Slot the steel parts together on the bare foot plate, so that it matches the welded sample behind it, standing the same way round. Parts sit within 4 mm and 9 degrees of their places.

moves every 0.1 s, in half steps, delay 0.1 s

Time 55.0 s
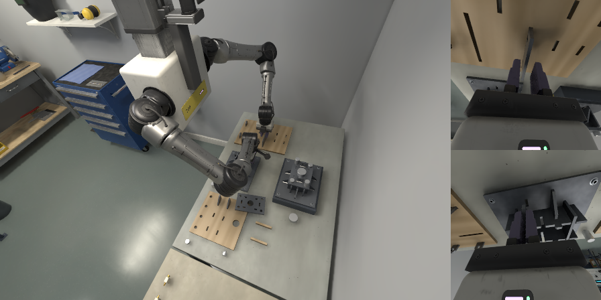C549 R504743424500600500460500408005e481668352 L530741475500600500592500461022e537642537

R500526500
R500510500
R500502498
hold
hold
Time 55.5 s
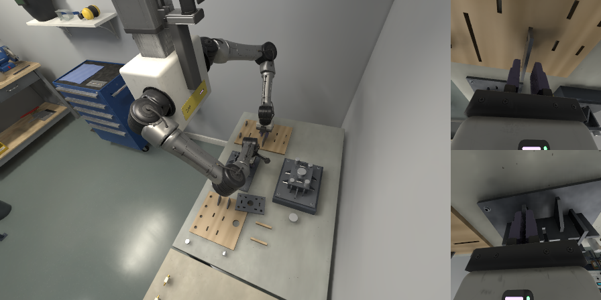C549 R505748424500600501460501408005e480669353 L530741475500600500592500461022e537642537

hold
R493502503498498500500 L500512500
R489506504 L500524500500502500500
R491510505 L498536500
R498510500 L500538500
R500512500 L500530500
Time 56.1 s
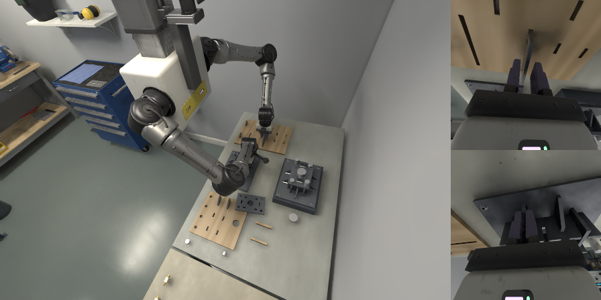C549 R503750425500600500461500408005e480670354 L530746475499600500592500460022e536645534

R500512500 L500518498
R500512500 L500510500
R502510498
R502506500
hold
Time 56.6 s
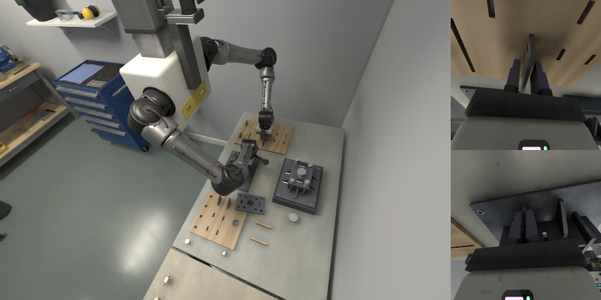C549 R503753425500600500461500408005e479671355 L530750475500600500592500460022e536647533

hold
R500500500500500498512 L500498500500500500478
hold
hold
hold
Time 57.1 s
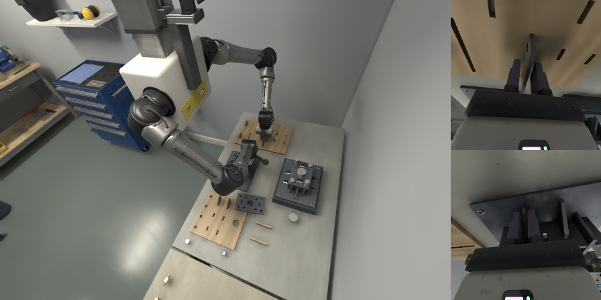C549 R503753425501600500461500408017e479671355 L530750475500600500592500460018e536647533

hold
hold
hold
hold
R500492500 L500492500
R500476500 L500478500
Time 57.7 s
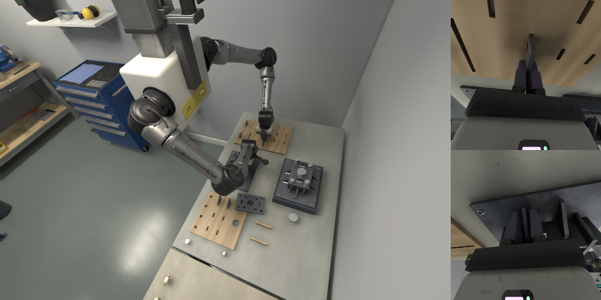C549 R503752425501600500461500408017e479671355 L530749475500600500592500460006e536647534

R502450500e517474484 L495454493500494500500
R502422500 L486430484500486500500
R495410491500508502500 L471426463500470500500
R481412477500520502500 L453448442500450500500
R461440455500536502500 L437470427500436500500e505538458
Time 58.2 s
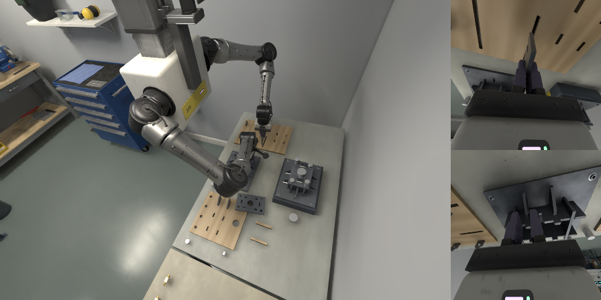C549 R502733423501600500455500411017e482663347 L524735468500600500598500481006e536644535

R444476434500552500500 L432480420500432500500
R433504425500564500500 L432480420500430500500
R429514422500568502500 L431480422500430500500
R430518420500568502500 L431482422500430500500
R432516420500568500500 L433482423498430500500e480562432
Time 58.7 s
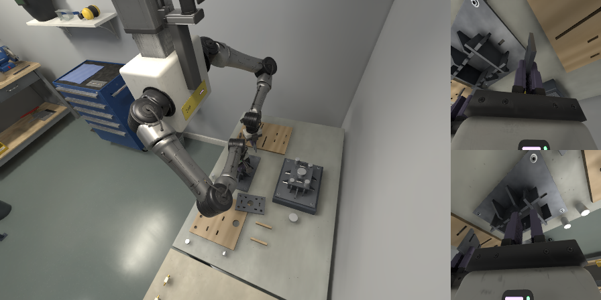C549 R485732404500600500415500448017e463667328 L506729447500600501590500543006e534660520

R430516420500568500500 L434482421498430500500
R432516420500568500500 L434480421500430500500
R432516420500568500500 L437486427500434500500
R432516420500566500500 L444496434500440500500
R435518427500562500500 L459508453500456500500
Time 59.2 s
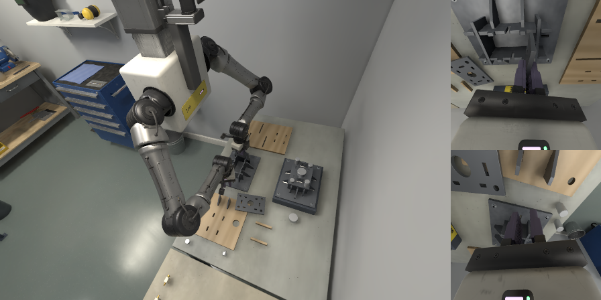C549 R467736383500600500400500507017e434666312 L490726427500600500549500587006e525677501

R444520434500556500500 L476516474500476500500e478522474
R459520451500544500500 L493516491
R476522472500526500500 L500508498498498500500
R490518488500510500500
L500498502500500500500
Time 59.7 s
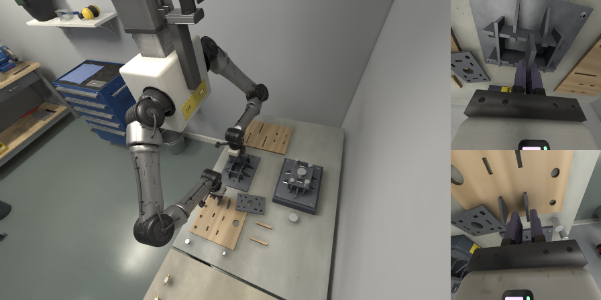C549 R457741372500600500408500540017e419662308 L486729424500600500539500592006e521680498

R500502498500500500500
hold
hold
hold
R502514500 L502508500
R502528502 L502516500
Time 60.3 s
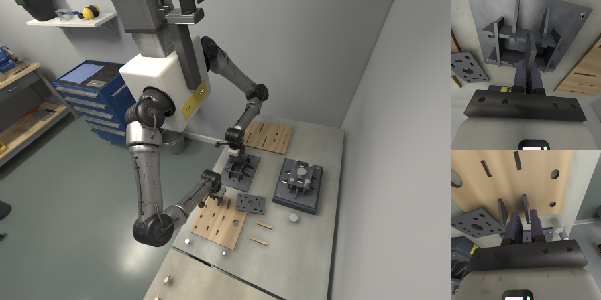C549 R457741372500600500408500540017e419663308 L486729424500600500540500592006e521680498

R500540502 L500520500500500502500
R498544502e508516511 L500520500
R498536500 L500522500
R502522500500500498500 L500526500
R500512500 L500528500
